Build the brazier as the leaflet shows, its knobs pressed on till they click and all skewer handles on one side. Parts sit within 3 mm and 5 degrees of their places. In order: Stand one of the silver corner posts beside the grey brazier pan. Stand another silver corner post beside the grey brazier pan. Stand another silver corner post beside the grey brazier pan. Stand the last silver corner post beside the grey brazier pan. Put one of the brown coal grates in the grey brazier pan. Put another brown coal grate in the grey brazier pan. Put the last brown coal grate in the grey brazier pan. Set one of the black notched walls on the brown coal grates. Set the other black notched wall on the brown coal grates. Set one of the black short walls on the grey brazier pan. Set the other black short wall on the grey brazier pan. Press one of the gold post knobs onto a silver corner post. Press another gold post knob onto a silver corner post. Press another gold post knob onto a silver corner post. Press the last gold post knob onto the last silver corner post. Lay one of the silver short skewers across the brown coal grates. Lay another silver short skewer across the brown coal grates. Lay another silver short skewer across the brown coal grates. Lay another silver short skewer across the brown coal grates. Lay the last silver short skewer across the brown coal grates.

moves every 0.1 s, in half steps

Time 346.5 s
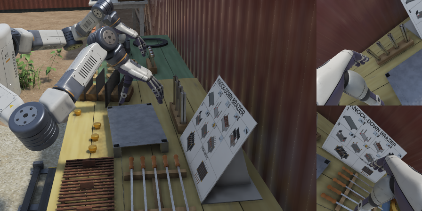C524 R484617529500600500599500513096t515488623i521606624m504606625r487607622l472604602e421608463 L467614649500600500401500487096t515512623i521394624m504394625r487393622l472396602e393607698

hold
B500505500
B500518500
B500534500
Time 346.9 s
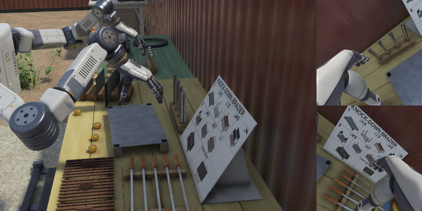C524 R483617532500600501599500512096t515488623i521606624m504606625r487607622l472604602e421608466 L466613652500600501401500487096t515512623i521394624m504394625r487393622l472396602e392607701

B500545500
B500547500
B500542500
B500527500
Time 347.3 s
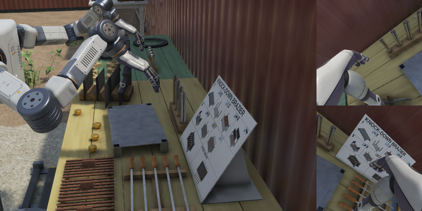C524 R481617553500600500599500513096t515488623i521606624m504606625r487607622l472604602e418608484 L464614674500600499401500487096t515512623i521394624m504394625r487393622l472396602e390607720

hold
hold
hold
hold
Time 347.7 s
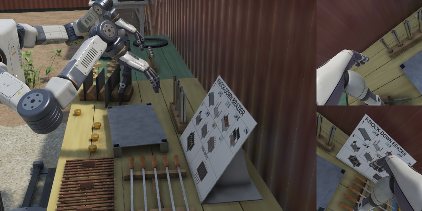C524 R481617552500600500599500512096t515488623i521606624m504606625r487607622l472604602e418608487 L464614672500600500401500487096t515512623i521394624m504394625r487393622l472396602e390607722

hold
hold
hold
hold
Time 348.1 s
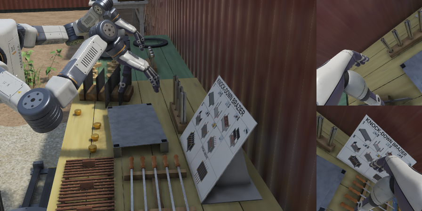C524 R481617553500600500599500513096t515488623i521606624m504606625r487607622l472604602e418608487 L464614673500600500401500487096t515512623i521394624m504394625r487393622l472396602e390607722

hold
hold
hold
hold
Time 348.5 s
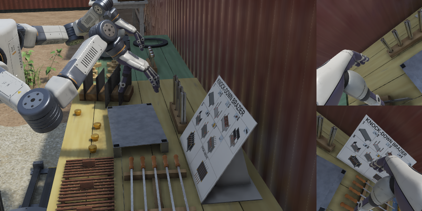C524 R481617553500600500599500513096t515488623i521606624m504606625r487607622l472604602e418608487 L464614673500600500401500487096t515512623i521394624m504394625r487393622l472396602e390607722

Ri501500500r500487501l500497502
Ri502500500m501500500r500460494l502476507
Rm502500500r502439468l506444494
Ri502500500m502500500r503448451l507439465
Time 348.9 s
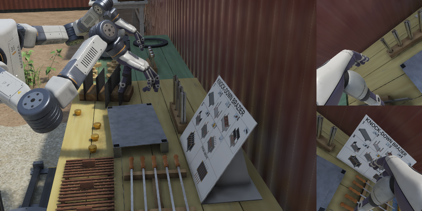C524 R481617553500600500599500513096t515488623i523605624m505606625r488553605l475562606e418608487 L464614673500600500401500487096t515512623i521394624m504394625r487393622l472396602e390607722

Rr502474452l504461454
Rr501495473l502489464
Rl500500488
Rr500500498l501500498
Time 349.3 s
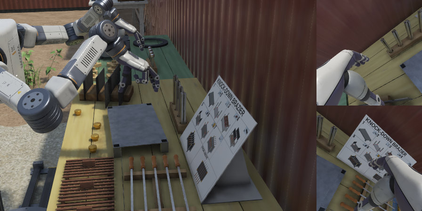C524 R481617553500600500599500513096t515488623i524605624m506606625r490540567l478538563e418608487 L464614673500600500401500487096t515512623i521394624m504394625r487393622l472396602e390607722

Rr500500499l501500498
Rl501500498 Li501500500r500513502l500503502
Li502500500m501500500r500546492l502524507
Rl500500499 Lm502500500r502561468l506556494
Li502500500r503551450l507561465
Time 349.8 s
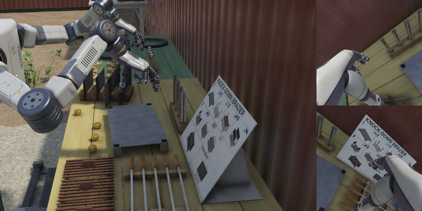C524 R481617553500600500599500513096t515488623i524605624m506606625r490540566l479538561e418608487 L464614673500600500401500487096t515512623i523395624m505394625r487438613l474422609e390607722

Lr502522454l505538452
Rl500501499 Lr501505474l501510466
Ll500499486
Lr500500497l501500496
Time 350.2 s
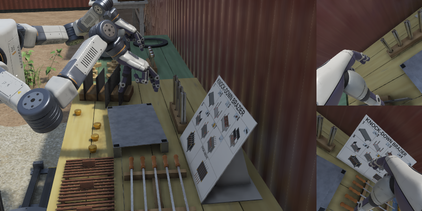C524 R481617553500600500599500513096t515488623i524605624m506606625r490540566l479539560e418608487 L464614673500600500401500487096t515512623i524395624m506394625r490460567l478461562e390607722

R501500502
R500502507505500501500 Ll500500498
R499504519511500503500 Ll500500499
R499506531516502504500e502502503
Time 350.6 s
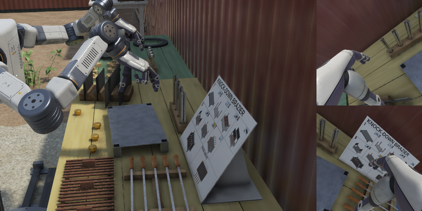C524 R481617556499600505599501513096t515488623i524605624m506606625r490540566l478539560e418609487 L464614673500600500401500487096t515512623i524395624m506394625r490460566l478461560e390607722

R499506542525504506500e505496504
R499504554531504510500e505498504
R498504564538506513500e505508509
R495502575545508518500e506508510
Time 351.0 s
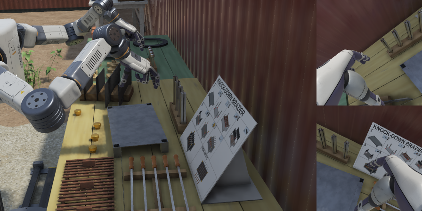C524 R480618567493597525599504510096t515488623i524605624m506606625r490540566l478539560e420609489 L464614673500600500401500487096t515512623i524395624m506394625r490460566l479461560e390607722

R490500582553510522500e506508510
R489492588558512528500e509504511
R487484593562514535500e508508514
R487474593566518542500e509510516
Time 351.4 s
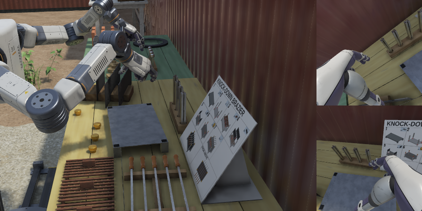C524 R477615589477571567597525506096t515488623i524605624m506606625r490540566l478539560e421610491 L464614673500600500401500487096t515512623i524395624m506394625r490460566l479461560e390607722

R490466594572522551500e510510517
R495458586575524560500e510510517
R503450580577526568500e511508519
R514444568578528577500e508512518
